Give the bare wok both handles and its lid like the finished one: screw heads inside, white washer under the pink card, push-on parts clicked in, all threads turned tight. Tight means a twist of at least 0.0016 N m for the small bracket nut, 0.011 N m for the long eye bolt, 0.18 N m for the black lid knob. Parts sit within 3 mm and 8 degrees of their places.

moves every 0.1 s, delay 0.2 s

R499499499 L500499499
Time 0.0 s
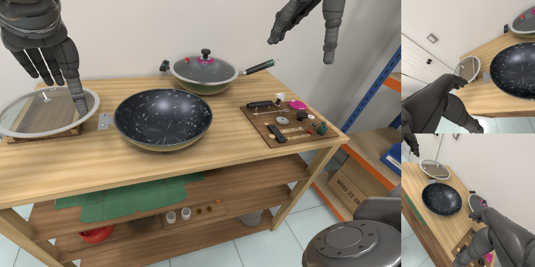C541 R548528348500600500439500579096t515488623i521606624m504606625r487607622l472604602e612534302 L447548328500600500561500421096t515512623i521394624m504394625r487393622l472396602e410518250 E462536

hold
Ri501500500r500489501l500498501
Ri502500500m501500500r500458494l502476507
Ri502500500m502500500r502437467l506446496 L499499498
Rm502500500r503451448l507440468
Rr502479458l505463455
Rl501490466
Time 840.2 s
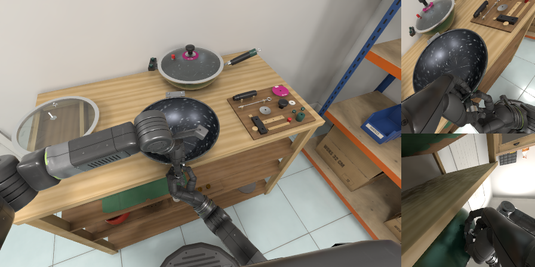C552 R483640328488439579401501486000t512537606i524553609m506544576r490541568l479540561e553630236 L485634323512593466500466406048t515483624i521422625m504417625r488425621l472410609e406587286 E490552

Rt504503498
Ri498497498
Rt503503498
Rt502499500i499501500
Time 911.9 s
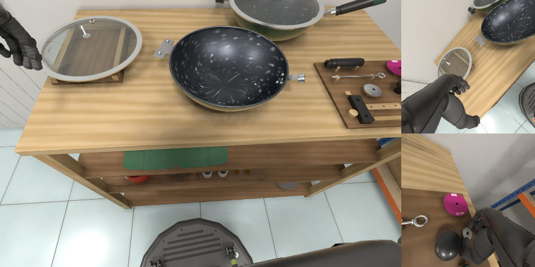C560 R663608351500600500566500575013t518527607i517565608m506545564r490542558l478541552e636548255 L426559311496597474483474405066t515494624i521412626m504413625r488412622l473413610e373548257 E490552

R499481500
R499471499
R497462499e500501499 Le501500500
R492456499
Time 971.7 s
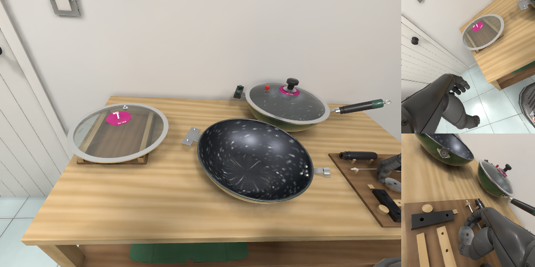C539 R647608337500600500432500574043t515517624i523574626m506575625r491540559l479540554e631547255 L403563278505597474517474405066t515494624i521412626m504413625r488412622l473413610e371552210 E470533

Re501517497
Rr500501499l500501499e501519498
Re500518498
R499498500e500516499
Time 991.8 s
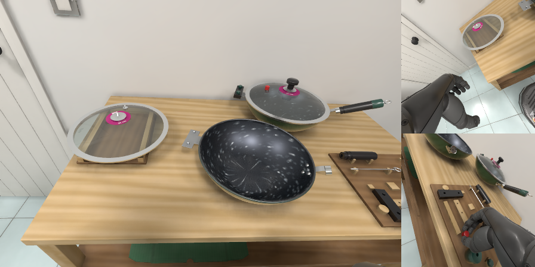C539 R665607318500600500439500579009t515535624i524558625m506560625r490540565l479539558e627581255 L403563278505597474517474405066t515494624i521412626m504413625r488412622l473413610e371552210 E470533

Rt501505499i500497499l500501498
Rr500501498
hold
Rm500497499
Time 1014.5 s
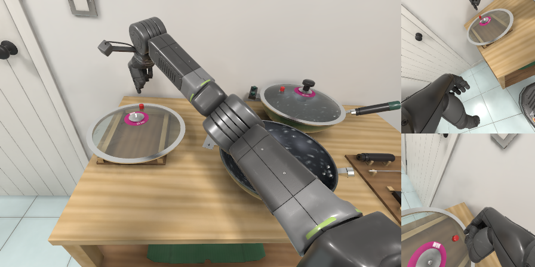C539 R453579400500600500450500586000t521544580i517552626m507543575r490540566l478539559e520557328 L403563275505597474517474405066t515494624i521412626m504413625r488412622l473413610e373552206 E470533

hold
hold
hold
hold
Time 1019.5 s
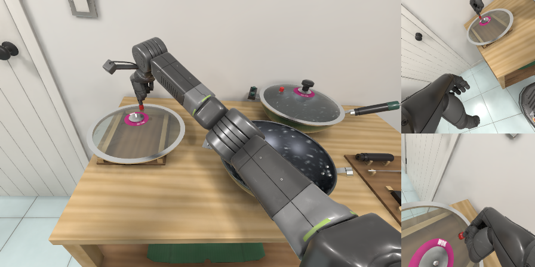C539 R453591400499600501449498586000t521544580i518545624m507543575r490540566l478539559e523566329 L403564275505597474517474405066t515494624i521412626m504413625r488412622l473413610e372553207 E470533

R503522498i499505502
R503523498i499506502
R503525498
Ri499506502
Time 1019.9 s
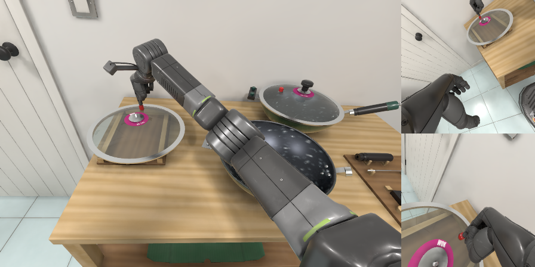C539 R455590402498600502450497587000t521544580i518545623m507543575r490540566l478539559e524565331 L404563277505597474516474405066t515494624i521412626m504413625r488412622l473413610e373552210 E470533

hold
hold
R503526499i499507502
Ri499508503
R503526498i499508502
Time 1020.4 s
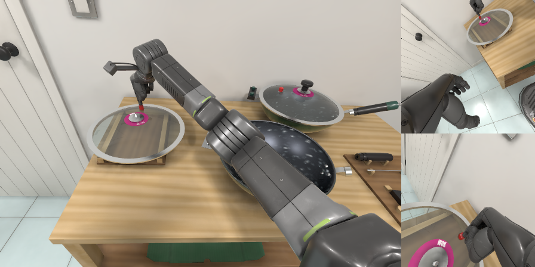C539 R455590402498600503450497587000t521544580i518545623m507543575r490540566l478539559e524566331 L404563277505597474516474405066t515494624i521412626m504413625r488412622l473413610e373552210 E470533

R503527498
Ri499507502
Ri498509503
hold
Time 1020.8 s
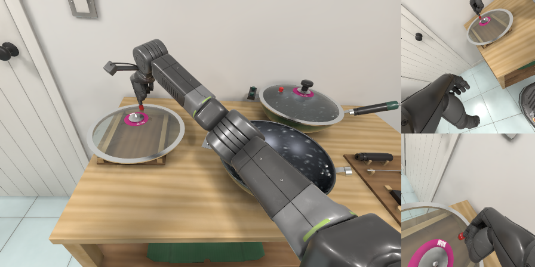C539 R455590403497600503450496587000t521544580i518546623m507543575r490540566l478539559e524566331 L404563277505597474516474405066t515494624i521412626m504413625r488412622l473413610e373552210 E470533

R503528498i499508503
Ri498509503
Ri499508503
Ri498509503
Ri499508503
Ri499509503
hold
Ri498510503
Ri498508503
Ri499508503
Ri499506502
Ri499505501
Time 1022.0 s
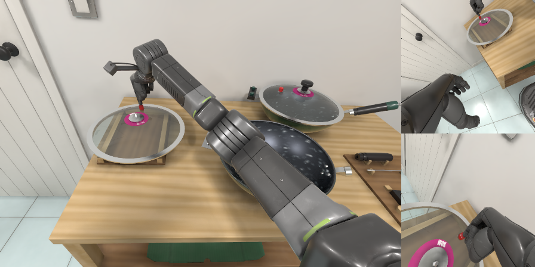C539 R455590403497600503450496586000t521544580i518546623m507543575r490540566l478539559e524566331 L404563277505597475516474405066t515494624i521412626m504413625r488412622l473413610e373552210 E470533

Ri499504501
R503527498i499505502
R503527498i499504502
hold
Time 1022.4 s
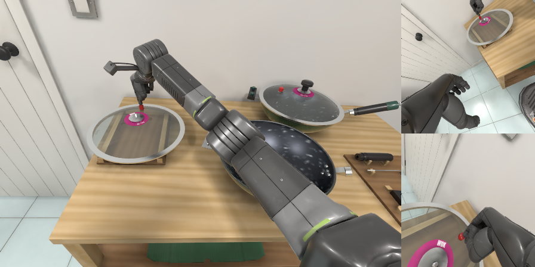C539 R455590403497600503450496587000t521544580i518545623m507543575r490540566l478539559e524566331 L404563277505597475516474405066t515494624i521412626m504413625r488412622l473413610e373552210 E470533

R504527498i499504502
R504527499i500502501
Ri500501500
hold
R504527498
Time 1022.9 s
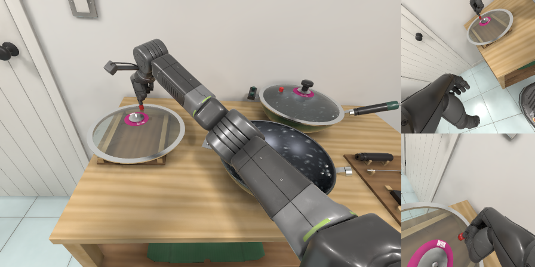C539 R455590403497600503450496587000t521544580i518543623m507543575r490540566l478539559e524565331 L404563277505597475516474405066t515494624i521412626m504413625r488412622l473413610e373552210 E470533

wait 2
R504527497
hold
Ri500501501
hold
Ri500499500
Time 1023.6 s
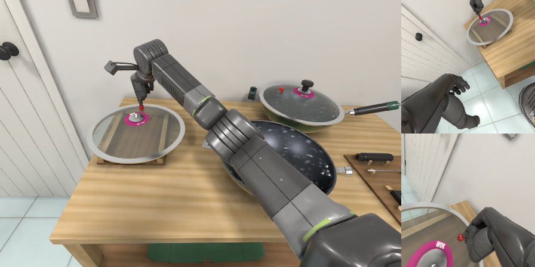C539 R455591403497600503450496587000t521544580i518543622m507543575r490540566l478539559e524565330 L404563277505597474516474405066t515494624i521412626m504413625r488412622l473413610e373552210 E470533

Ri500498500
R505524497
R505517497
R505507497i500500499
R504495498i500501500
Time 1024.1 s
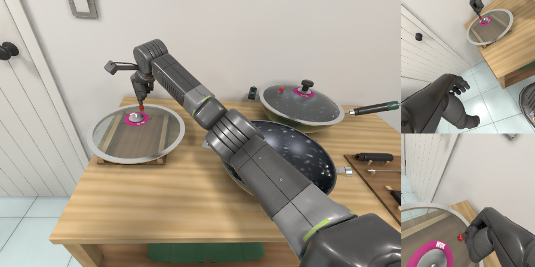C539 R455590403497600502450497587000t521544580i518542622m507543575r490540566l478539559e524565330 L404563277505597474516474405066t515494624i521412626m504413625r488412622l473413610e373552210 E470533

R504482498i500501500
R502467498i499503501
R501464498i499504502
R501470498
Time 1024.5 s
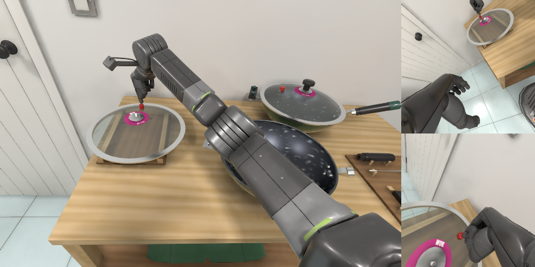C539 R454588400500600500450500586000t521544580i518543622m507543575r490540566l478539559e522563328 L403564275505596474517474405066t515494624i521412626m504413625r488412622l473413610e373552207 E470533

R501478499i500502501
R501484500
R502490500
R502495499
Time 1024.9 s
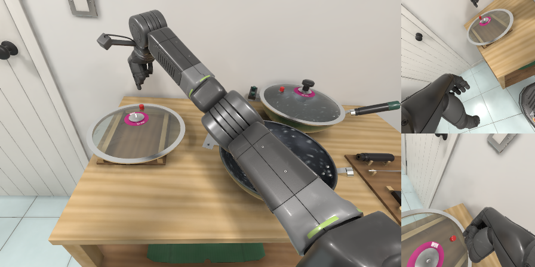C539 R454576400500600500450500586000t521544580i517548625m507543575r490540566l478539559e519555328 L403563275505597474517474405066t515494624i521412626m504413625r488412622l473413610e372552207 E470533

hold
hold
hold
hold
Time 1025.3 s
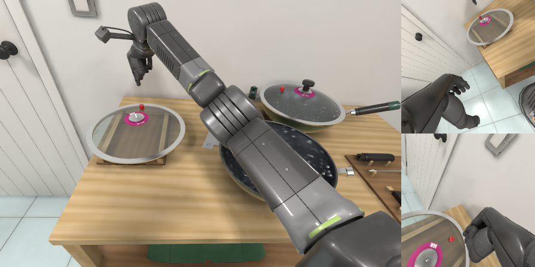C539 R454573400500600500450500586000t521544580i518548625m507543575r490540566l478539559e519553328 L403564275505597474517474405066t515494624i521412626m504413625r488412622l473413610e372553207 E470533

hold
hold
R502501500
hold
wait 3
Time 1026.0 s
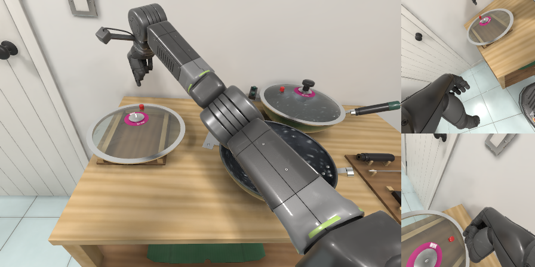C539 R454574400500600500450500586000t521544580i518548625m507543575r490540566l478539559e519553328 L403564275505597474517474405066t515494624i521412626m504413625r488412622l473413610e372553207 E470533

Rt500500508i499509503m499500504
Rt498492529i500528504m499504521
Rt495468542i501544502m498527542
Rt495450532i506546498m499552543l501500500
Rt497456513m499555525
Rt499473500i505518496m502534506
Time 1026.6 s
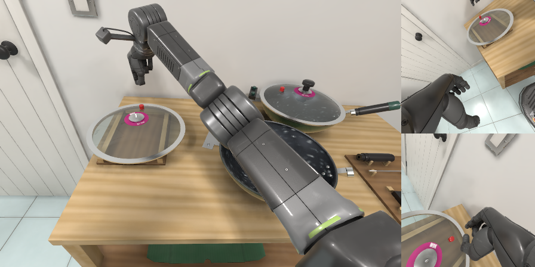C539 R454574400500600500450500586028t518526618i518580629m504558610r490540566l478539559e519553328 L403564275505597474517474405066t515494624i521412626m504413625r488412622l473413610e372553207 E470533

Ri502507498m502516500
hold
hold
hold
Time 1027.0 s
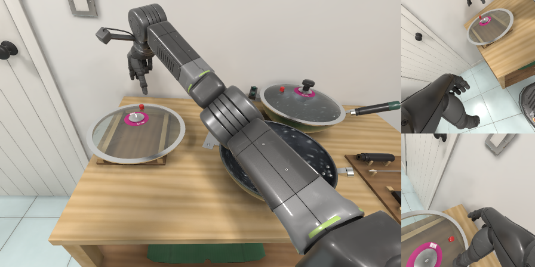C539 R454574400500600500450500586096t516489623i524605625m506605625r490540566l478539559e519553328 L403564275505597474517474405066t515494624i521412626m504413625r488412622l473413610e372553207 E470533

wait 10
R503499499t499502501i500499500m500499500
R513496496497500501500t499511501i500494501m500494500
R526493493492501503500t500516501i500489501m500488500
R542489490487502505500t500513500i500486500m500488500
R554487488484503507500t500511500i500488500m500488500
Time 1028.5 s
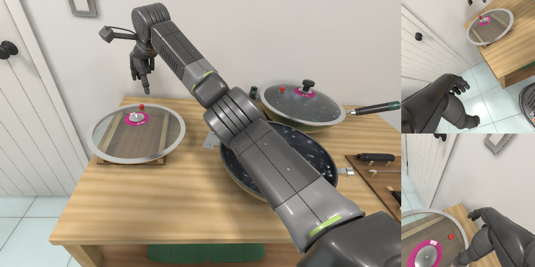C539 R457573399499600497450502586091t515496624i523601625m506602625r490540566l478539559e521554328 L403564275505597474517474405066t515494624i521412626m504413625r488412622l473413610e373553207 E470533

R559486486483503507500i500489500m500488500
R559487486483503507500t500507500i500495500m500489500
R560488485484504507500i500495500m500495500e541505505
R560489484485505507500t500504500i500498500
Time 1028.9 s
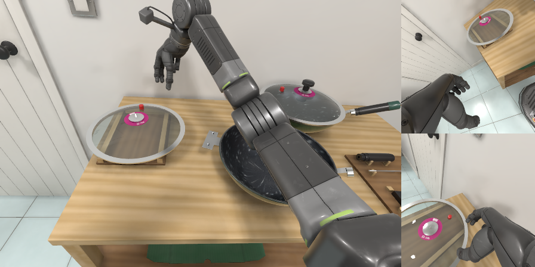C539 R478568393490596476452517586062t515509624i523585625m506586625r490540566l478539559e535558332 L403564275505597474517474405066t515494624i521412626m504413625r488412622l473413610e372553206 E470533

R561490484486506507500t501514499i500492500m500494499r500501498l501501498
R559491484487506506500t500503500i500498500m500498500r500501500l501500500e549502497
R559492484488507506500t500496500i500501500r500500501e559495493
R561492484489508506500m500502500l500500501e565491487
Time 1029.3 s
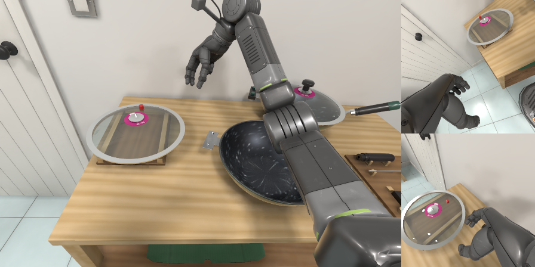C539 R505563386476587457457531585044t516520624i523578625m506579625r490540565l479539558e558562333 L403564275505597474517474405066t515494624i521412626m504413625r488412622l473413610e372553207 E470533

R561493483491509505500e562492482
R560496483492509504500m500501500e555496479
R559496483494509503500e551497475
R558497483495510503500e547497473
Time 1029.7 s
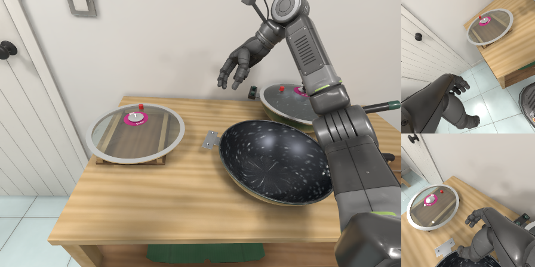C539 R527561380466579450465539585054t515512624i523581625m506581625r490540566l479539559e578559329 L403564275505597474517474405066t515494624i521412626m504413625r488412622l473413610e372553207 E470533

R559497482496510502500e544497470
R560499481497509501500
R558500481499509500500
R557501482500509498500
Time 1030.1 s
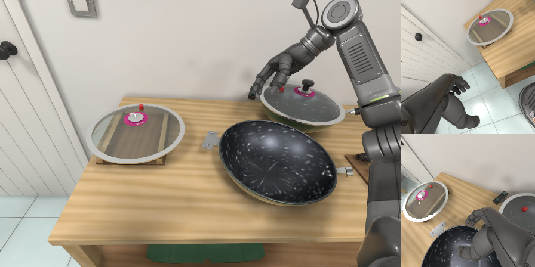C539 R554560372455574451477543587054t515512624i523581625m506581625r490540566l479539559e603558314 L403564275505597474517474405066t515494624i521412626m504413625r488412622l473413610e372553207 E470533

R557501482501509497500
R557502481501509497500
R557503481502508496500e527477456
R557504481504507495500e522478456
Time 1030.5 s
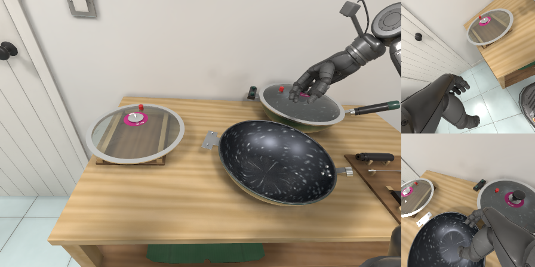C539 R575561367451576457488543589054t515512624i523581625m506581625r490540566l479539559e615554302 L403564275505596474517474405066t515494624i521412626m504413625r488412622l473413610e372553207 E470533

R557505482505506494500
R556506482505506493500
R556508482505505492500
R555508482506504492500
